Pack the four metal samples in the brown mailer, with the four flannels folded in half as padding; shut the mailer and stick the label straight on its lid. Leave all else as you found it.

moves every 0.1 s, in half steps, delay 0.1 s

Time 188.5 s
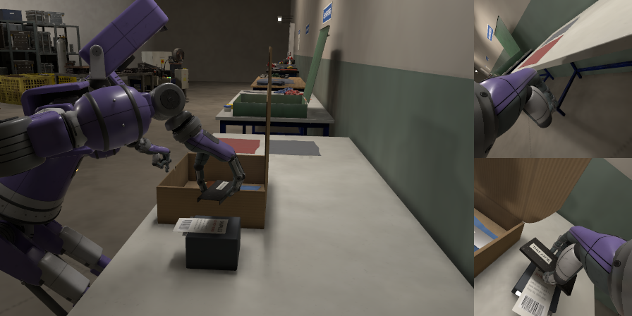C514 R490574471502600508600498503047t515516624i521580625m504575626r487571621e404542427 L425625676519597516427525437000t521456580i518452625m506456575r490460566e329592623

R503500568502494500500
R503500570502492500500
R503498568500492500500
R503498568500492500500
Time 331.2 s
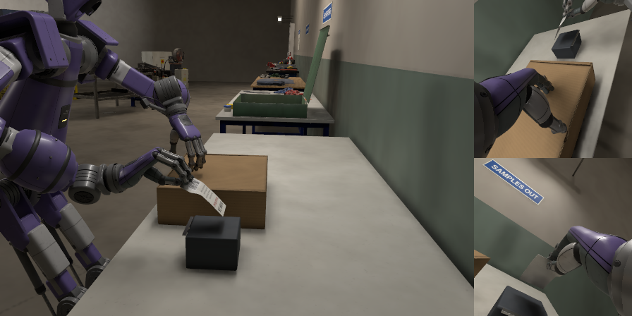C514 R473566467591541493540409497000t515539624i522550625m504551624r488548621e368527439 L463578542493600506431491572080t515501624i521406625m504406625r487405622e439545630

R506484550 L521490536502508500500
R504490552 L521494534502508500500
R504494552e515522509 L520496531500506500500
R506496554500498500500 L520496529500506500500
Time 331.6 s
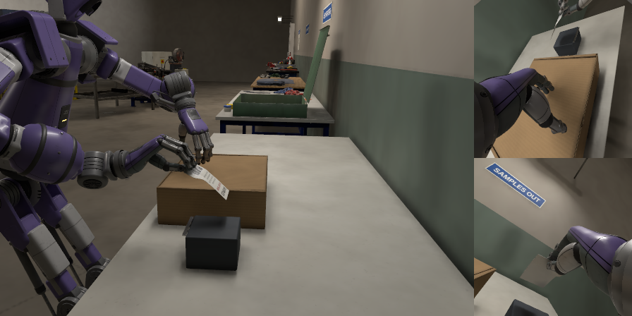C514 R474563478591541493540409496000t515539624i522550625m504551624r488548621e370531441 L467576550494599508436490576080t515501624i521406625m504406625r487405622e438542637

R506498556 L518498529500506500500
R504500556 L518500529500504500500
R504498554 L518498529500504500500
R504498554 L518498529500504500500
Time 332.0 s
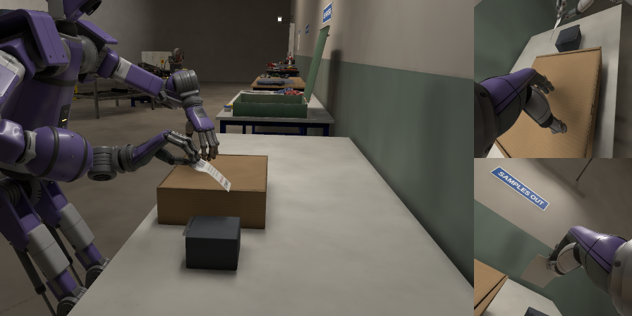C514 R475563488591541494541409497000t515539624i522550625m504551624r488548621e372537443 L471576555494600508438490578080t515501624i521406625m504406625r487405622e437541641

R506498552 L518498529500504500500
R506498552500498500500 L516500527500506500500
R504500554 L518500527
R504500554e524532524 L518500529500504500500
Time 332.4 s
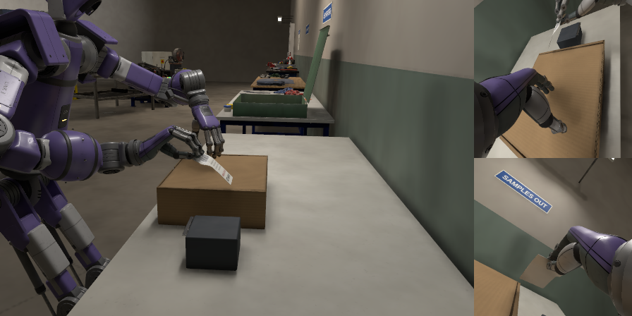C514 R476562500591541494541409497000t515539624i522550625m504551624r488548621e376545448 L475575562494600508441490580080t515501624i521406625m504406625r487405622e436539645

R504500556 L518498529500504500500
R504500556 L518500529500504500500
R504502554 L518500529500504500500
R506502552 L518500529500504500500
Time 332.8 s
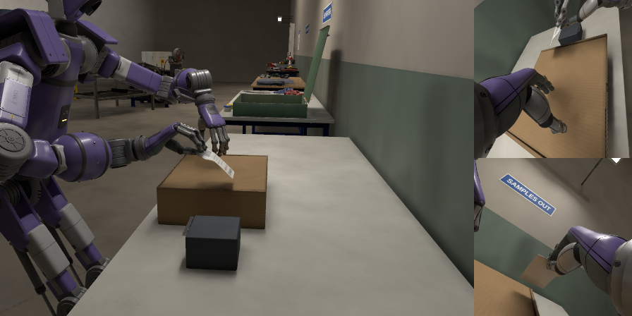C514 R477562514591541494541409497000t515539624i522550625m504551624r488548621e382555456 L479575569495600508444490582080t515501624i521406625m504406625r487405622e434537650

R506502554 L518500529500504500500
R504502554e525528536 L518502531500504500500
R504502554500498500500 L518504531500504500500
R504504556 L518504531500504500500
